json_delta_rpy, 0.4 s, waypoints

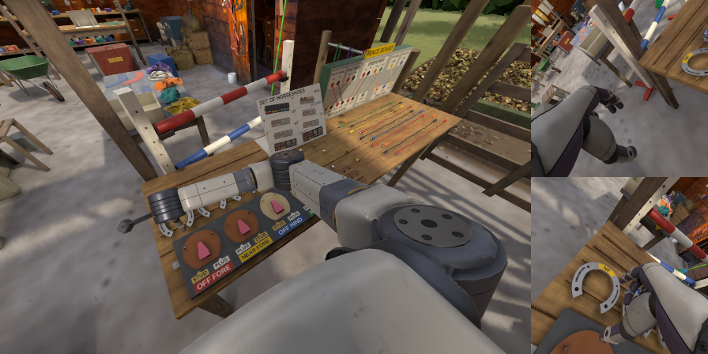R 541 38 968, 0 0 -100, 100 0 0, 64, tips 15 -3 125, 18 98 126, 5 53 106, -10 40 89, -20 36 74. L 530 400 1147, 0 0 -100, -94 34 0, 67, tips 15 -6 124, 24 -87 126, 6 -88 125, -10 -41 66, -22 -39 60. Base. Camera 115 -44 1523, 55 -37 -75, -55 -83 0

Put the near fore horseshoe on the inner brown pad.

{"right": {"position": {"x": 0.0, "y": -0.1, "z": 0.0}, "grip": 1.00, "thumb": {"thumb_x": 0.0, "thumb_y": -8.6, "thumb_z": -1.9}, "index": {"index_x": 3.3, "index_y": 7.7, "index_z": -1.9}, "middle": {"middle_x": -1.0, "middle_y": 52.7, "middle_z": 19.2}, "ring": {"ring_x": -1.7, "ring_y": 65.8, "ring_z": 32.0}, "little": {"little_x": -7.8, "little_y": 67.7, "little_z": 29.0}}, "left": {"thumb": {"thumb_x": 0.1, "thumb_y": -0.1, "thumb_z": 0.0}, "index": {"index_x": 0.0, "index_y": -0.1, "index_z": 0.0}, "middle": {"middle_x": 0.0, "middle_y": 0.2, "middle_z": 0.0}, "ring": {"ring_x": 0.0, "ring_y": 0.0, "ring_z": -0.2}, "little": {"little_x": 0.6, "little_y": 0.1, "little_z": -0.5}}, "base": {"forward": 0.0, "left": -0.1, "turn_left": 0.0}}
